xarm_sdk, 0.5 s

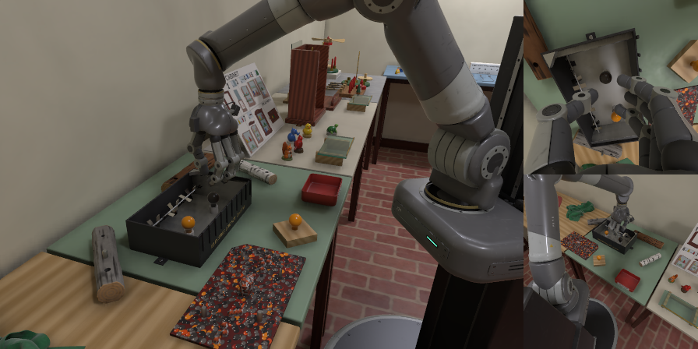R 561 -239 130, 0 0 -100, -68 73 0, 45, tips 0 -34 176, 30 19 178, 0 34 178, -30 19 178. Base. Camera 618 625 528, -18 -89 -43, -98 19 2
arm.set_servo_cartesian([560.6, -239.2, 129.6, -179.9, -0.1, -137.1])
arm.set_gripper_position(253)
arm.move_thumb(0.0, -34.1, 175.8)
arm.move_index(30.3, 18.7, 178.2)
arm.move_middle(0.0, 34.5, 177.7)
arm.move_ring(-30.3, 18.9, 178.0)
base.move(0.0, 0.0, 0.0)

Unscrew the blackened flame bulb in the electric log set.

arm.set_servo_cartesian([562.7, -254.3, 66.7, -179.7, -0.3, -146.5])
arm.move_thumb(0.0, -34.6, 175.9)
arm.move_index(30.3, 18.8, 178.0)
arm.move_middle(0.0, 34.8, 177.5)
arm.move_ring(-30.3, 19.6, 178.1)
